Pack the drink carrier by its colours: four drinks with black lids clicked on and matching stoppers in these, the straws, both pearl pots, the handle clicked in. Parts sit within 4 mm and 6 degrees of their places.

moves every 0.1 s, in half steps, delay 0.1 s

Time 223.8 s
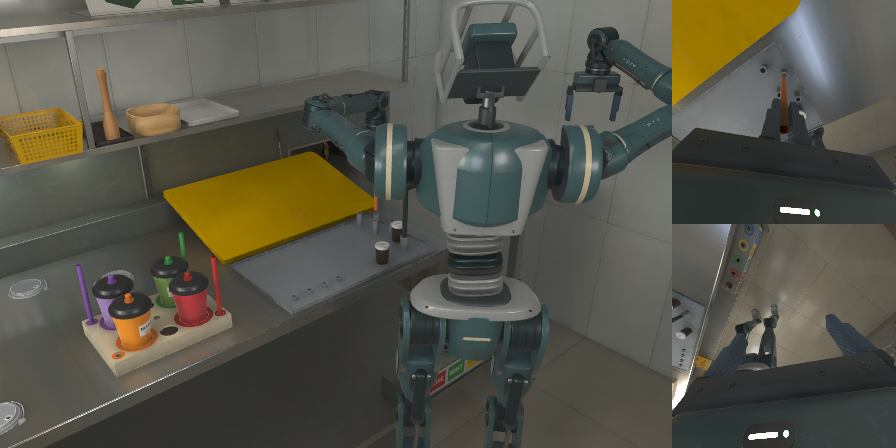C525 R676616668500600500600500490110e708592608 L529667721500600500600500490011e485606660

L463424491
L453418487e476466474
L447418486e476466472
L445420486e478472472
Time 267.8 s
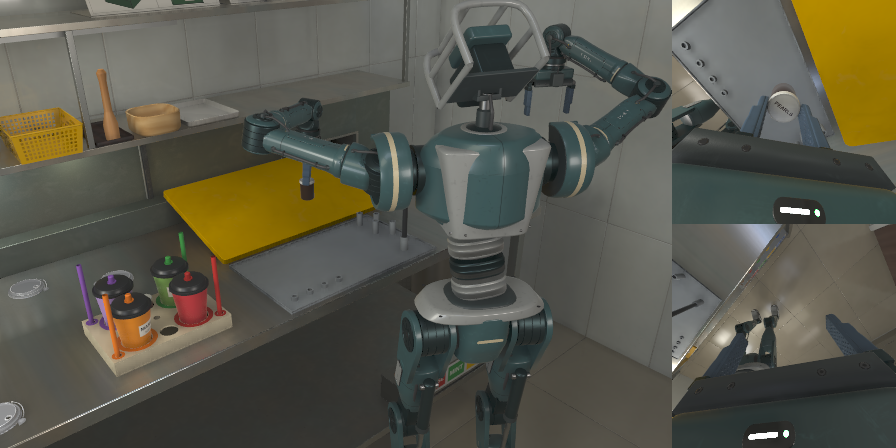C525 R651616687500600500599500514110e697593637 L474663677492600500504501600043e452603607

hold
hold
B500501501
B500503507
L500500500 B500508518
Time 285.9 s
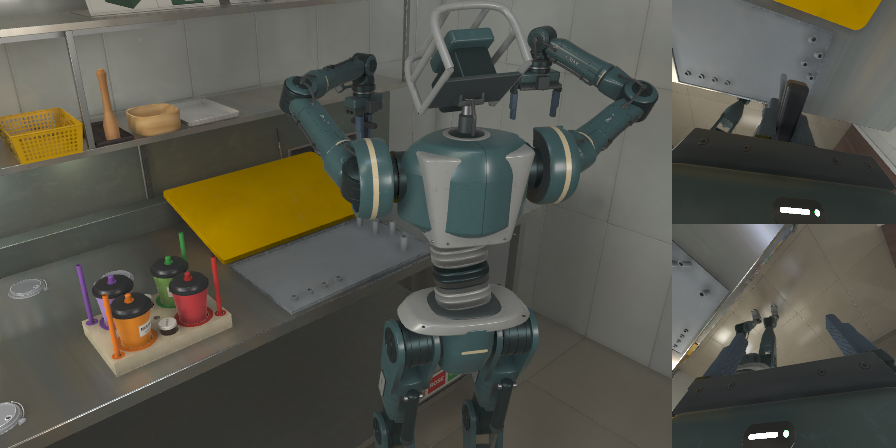C525 R638616678500600500599500515110e685593628 L517634692499600500572500569017e474586629

L465476515500448502500
L467480516500450502500
L471486514500458500500
L477490510500466500500
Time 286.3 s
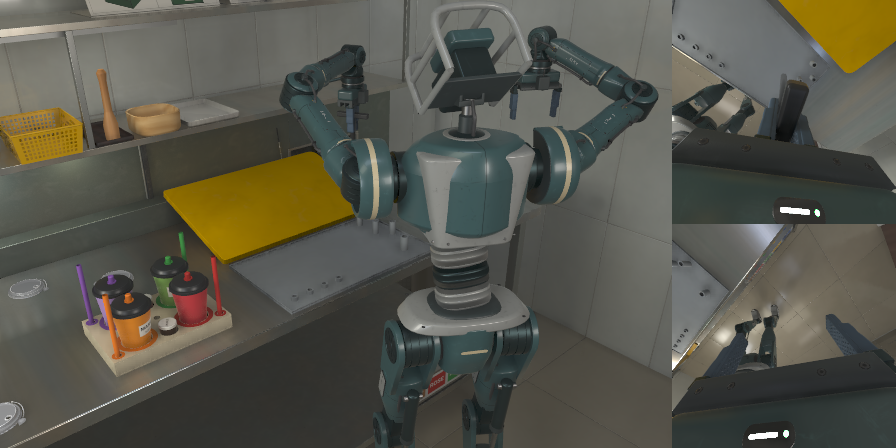C525 R639616678500600500599500515110e685593628 L509629695499600500539501592017e475584628

L485494507500478500500
L492496503500488500500
L496498502500494500500
hold
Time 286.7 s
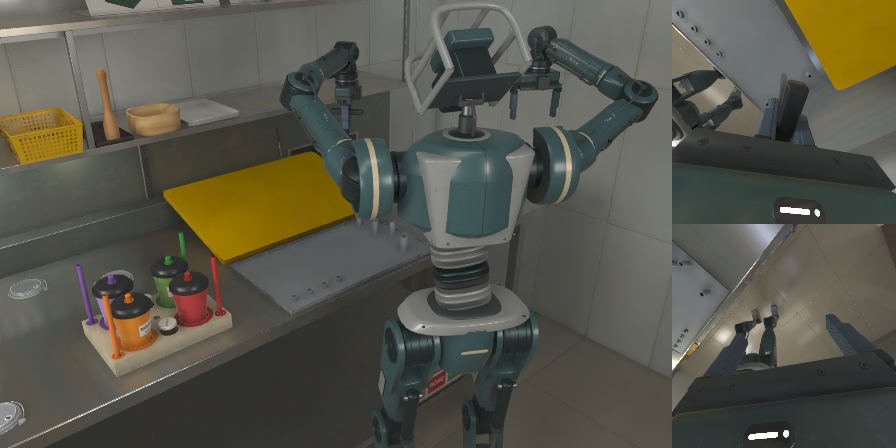C525 R638616678500600500599500515110e685593628 L505627697499600500521501598017e475584628

L500500500
hold
hold
B500503506
B501507515
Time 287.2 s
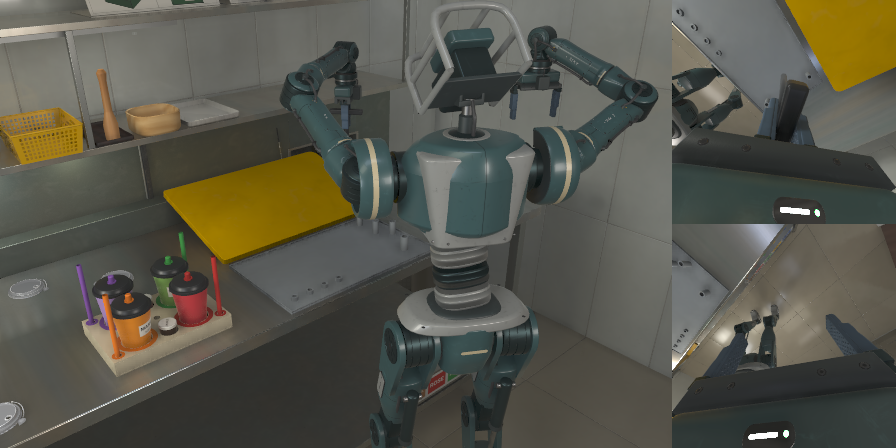C525 R638616678500600500599500516110e685593628 L505627697499600500520500598017e475584628

B501511526
B501516537
B501520547
B501524554
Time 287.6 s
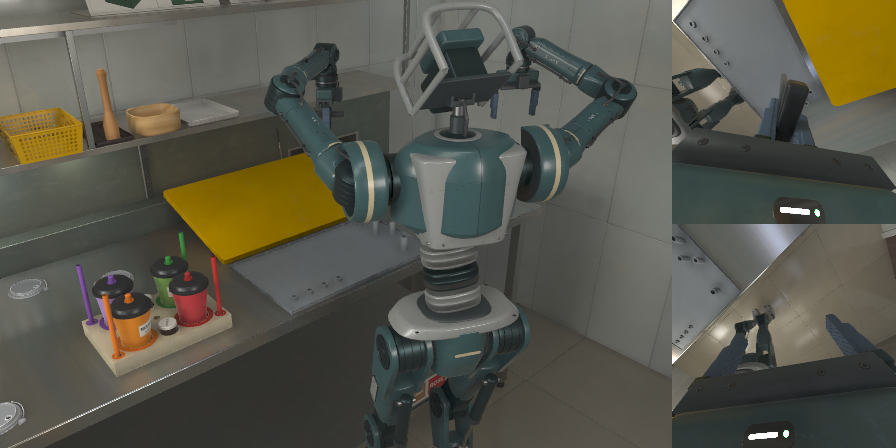C525 R622616683500600500597500525110e675593637 L488627690499600500511501599017e466584621

B501527561
B501530568
B500531572
B500533576
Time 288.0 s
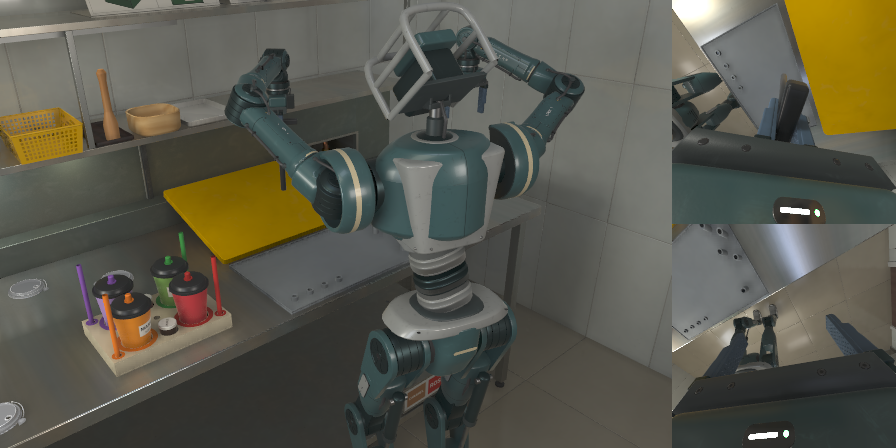C525 R586616689500600500590500543110e648593653 L453627669499600499492500600017e446584599

B501534578
B501533577
B500533576
B500531572
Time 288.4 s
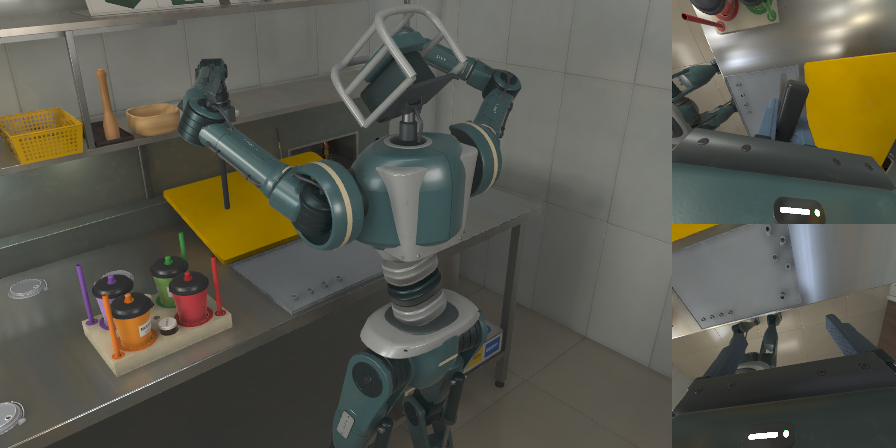C525 R541616687500600500577500563110e611593667 L416628636499600499468500595017e427584566

B501529567
B501527561
B501524555
L502500500 B501520546
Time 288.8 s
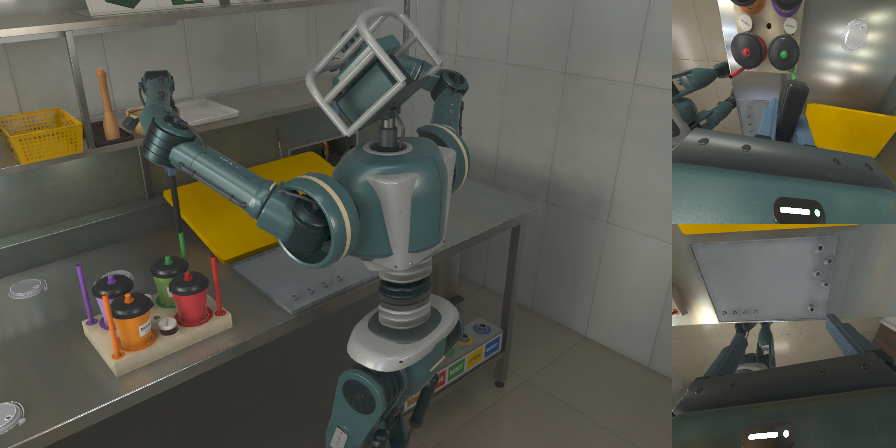C525 R505616676500600500563500578110e576593671 L393627601499600499450500586017e417584533

B501516537
B501511526
B500506516
hold
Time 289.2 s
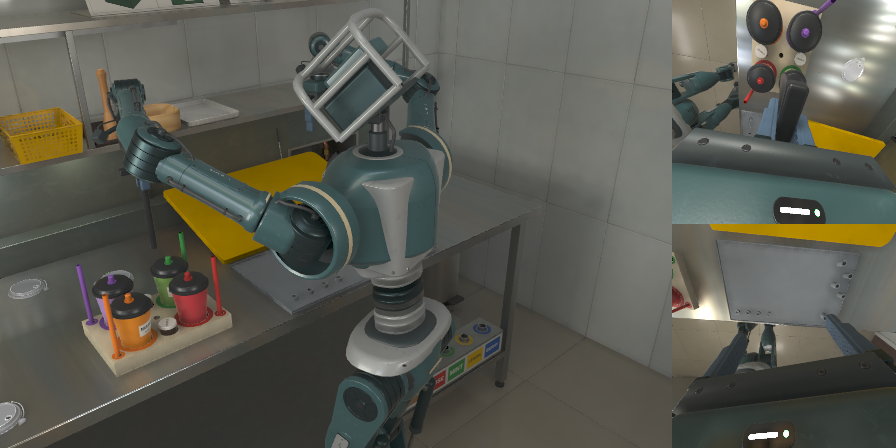C525 R487616668500600500555500584110e556593670 L384628582500600499441500581017e415584515

hold
hold
hold
hold
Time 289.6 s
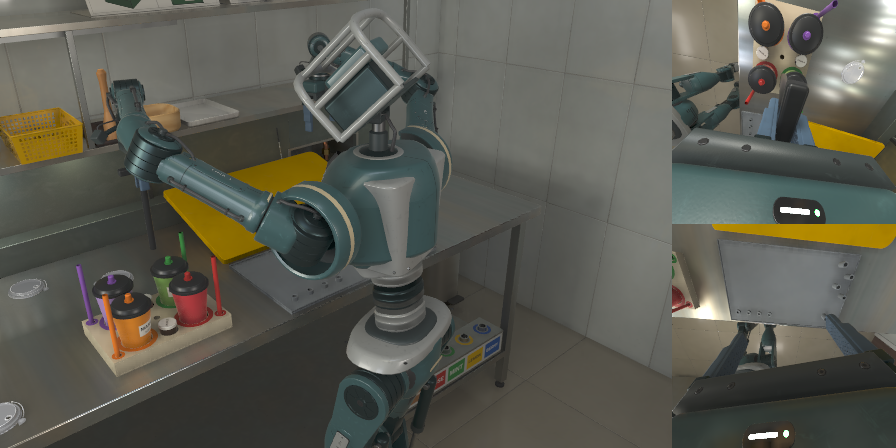C525 R487616668500600500554500584110e555593670 L384627582499600499441500581017e415584513

hold
hold
hold
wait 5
L498508498
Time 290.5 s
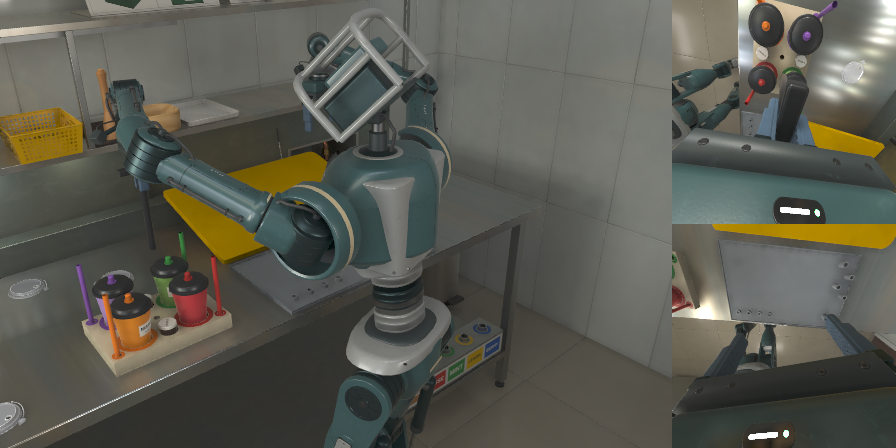C525 R487616668500600500554500584110e555593670 L384627581499600499441500581017e415584513

L496518494500498500500
L493534487
L491548481500496500500
L490560477500496500500
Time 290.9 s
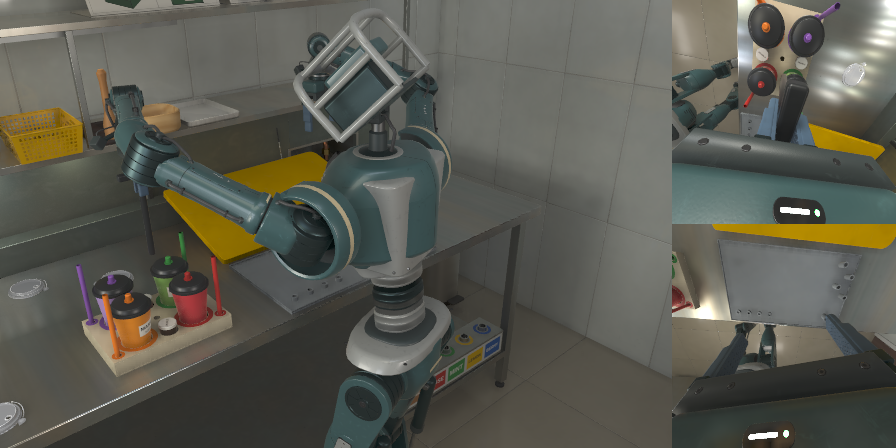C525 R487616668500600500554500584110e555593670 L383632580499600499440500580017e414585511

L488570475500496500500
L491576483500496500500e487526479
L496578494e491524491
L498580500e490530497
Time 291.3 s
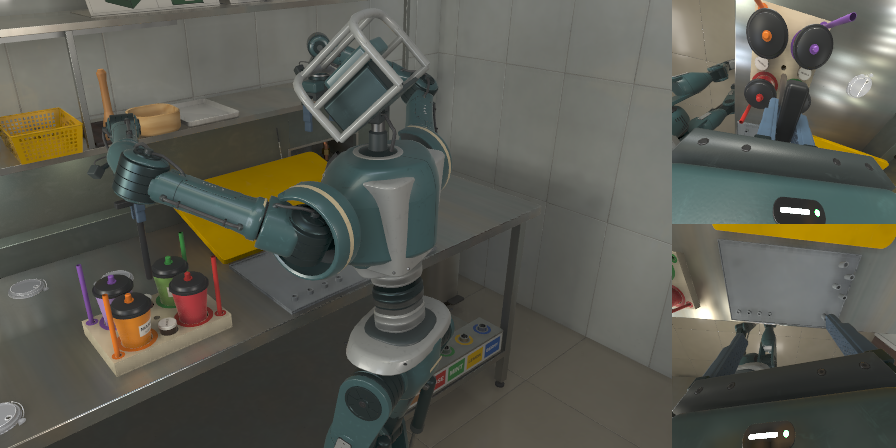C525 R487616668500600500554500584110e555593670 L381647575499600499437500578017e411591505

L498578500e490530497
L500572498
L500558498
L500540500
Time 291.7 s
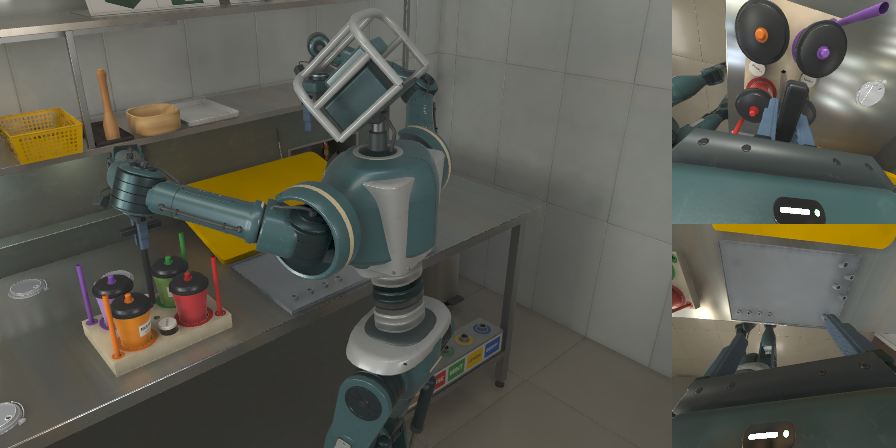C525 R487616668500600500554500584110e555593670 L381664575499600499437500578017e408598505

L500524500
L500510500
hold
hold
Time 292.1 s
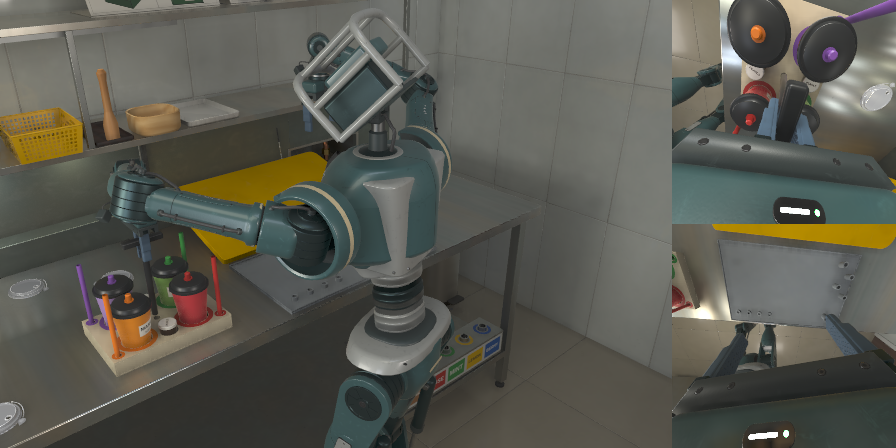C525 R487616668500600500554500584110e555593670 L381670575499600499437500578017e408601505

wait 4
L500502502
L502506502
L502508502
L502506500
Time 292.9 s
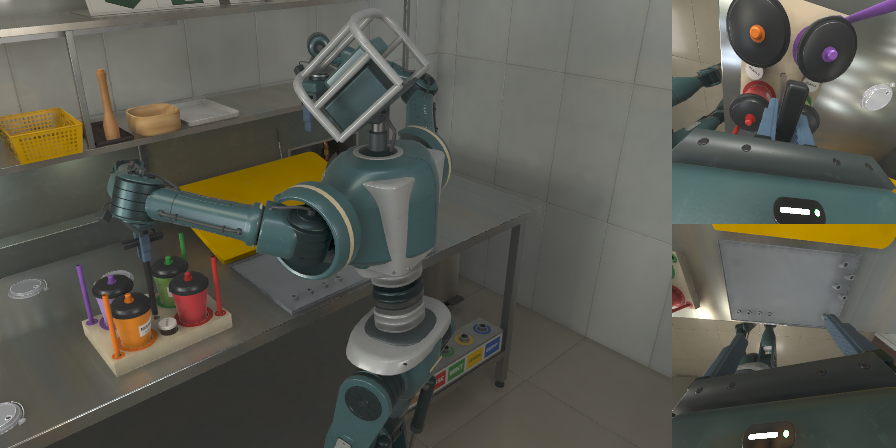C525 R487616668500600500554500584110e555593670 L381671575499600499437500578017e408601506

hold
hold
hold
L500506500
L500514500
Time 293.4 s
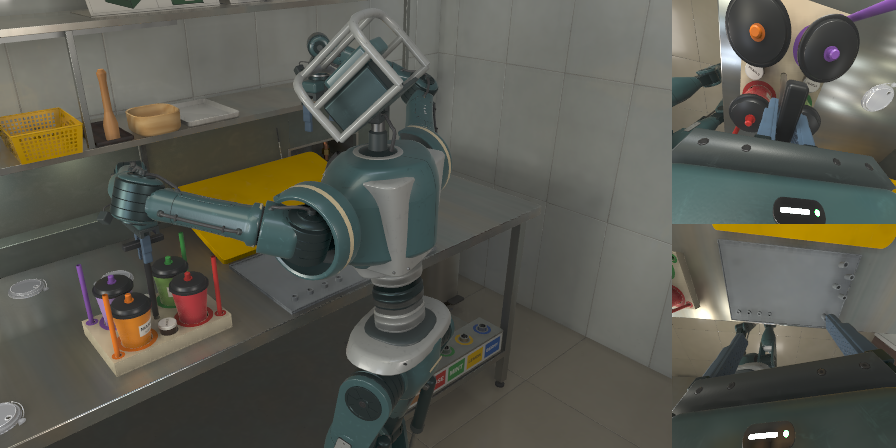C525 R487616668500600500554500584110e555593670 L381671575499600499437500578017e407601506

L500516500
L500514502
hold
L500502500
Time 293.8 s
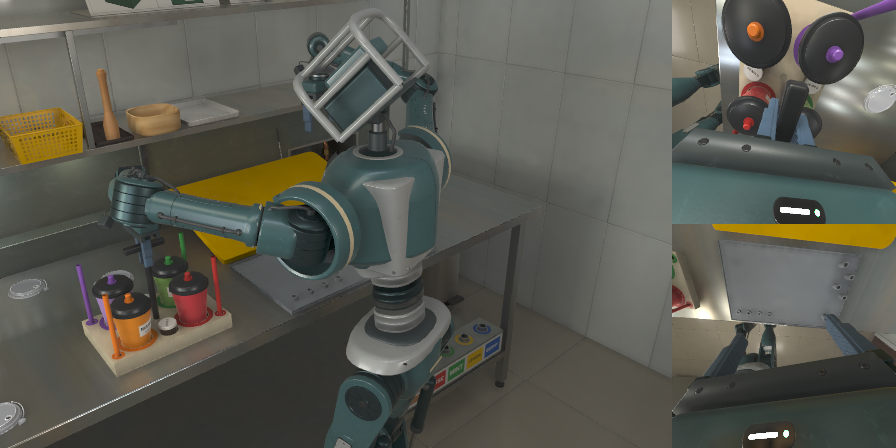C525 R487616668500600500554500584110e555593670 L382675575500600499438500578017e407603506

hold
hold
L500508500
L500518500
L500528498
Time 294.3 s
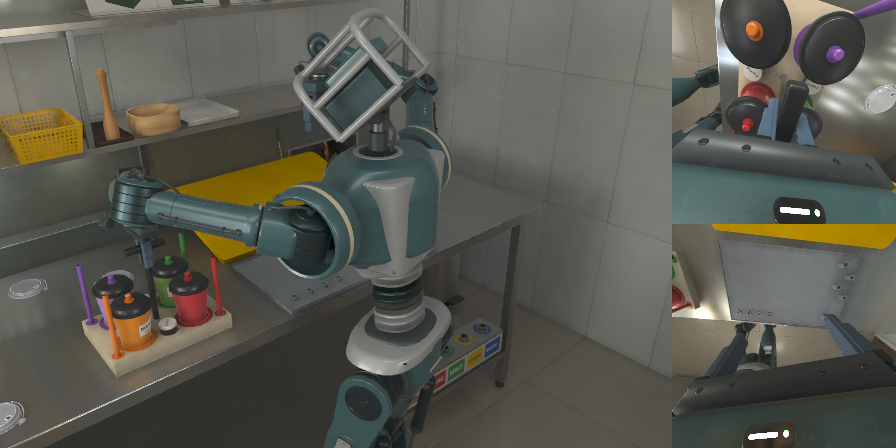C525 R487616668500600500554500584110e555593670 L382676575499600499438500578017e407603506

L500532498
L500528500
L500522500
L500520500e500504506
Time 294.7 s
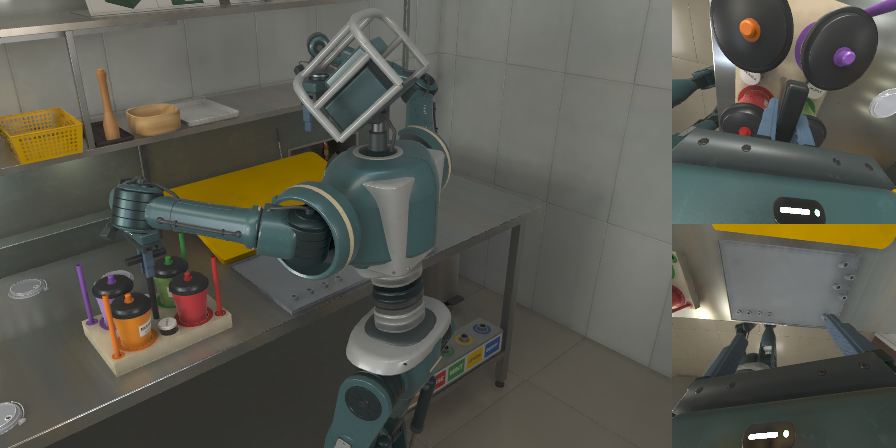C525 R487616668500600500554500584110e555593670 L382682575500600499438500578017e406606506

L498526498e500504506
L498534498
L500538498
L500538498
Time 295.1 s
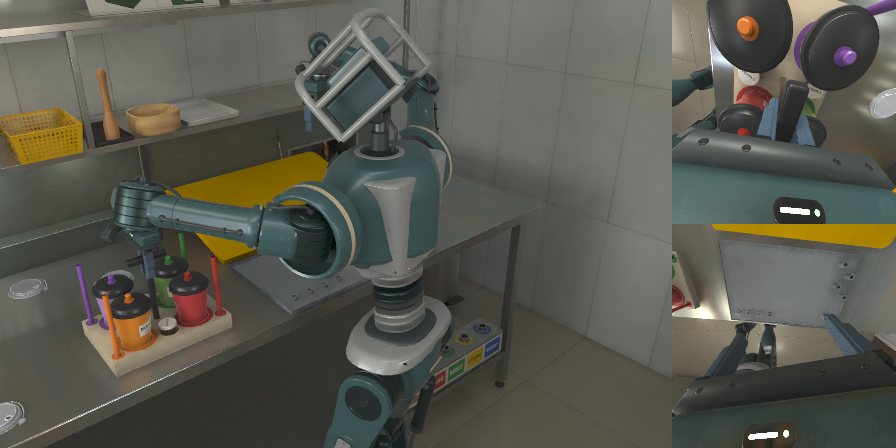C525 R488616668500600500554500584110e555593670 L382682575499600500438499578017e407606507

hold
L500534498
L500526498
L500516498
L500506498
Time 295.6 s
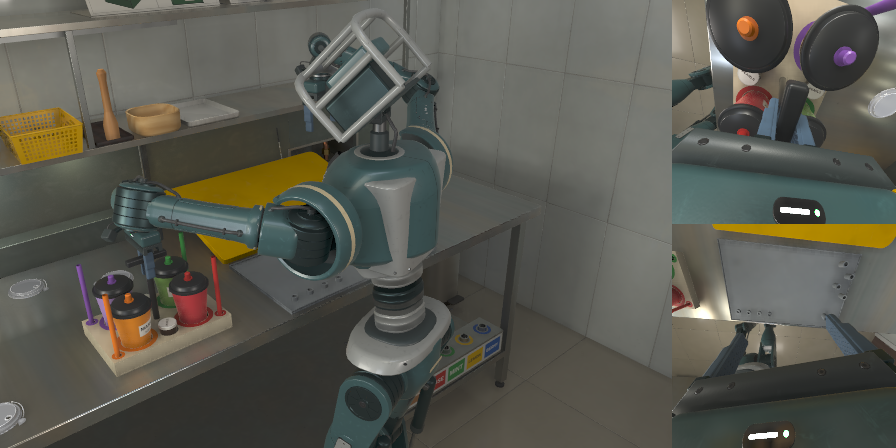C525 R488616668500600500554500584110e555593670 L382682575499600500438499578017e407606507

L500498498
L500494498
L500492498
hold
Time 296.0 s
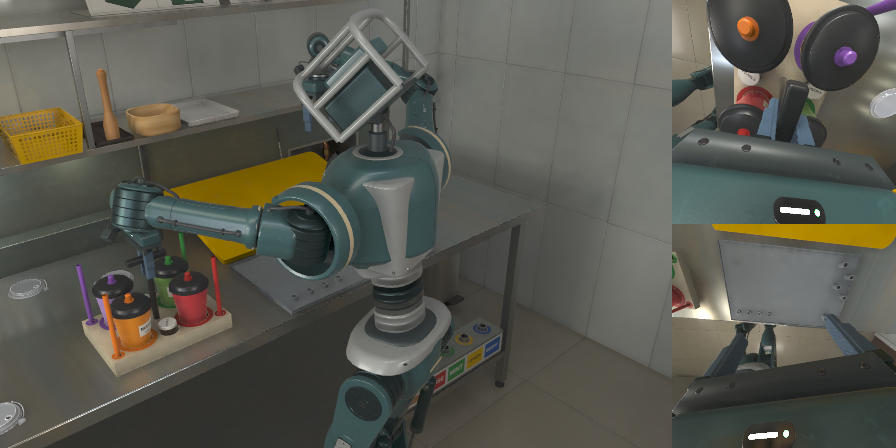C525 R487616668500600500554500584110e555593670 L382682575499600500438500578017e407606506

hold
L500496500
L500500500500500498517
hold
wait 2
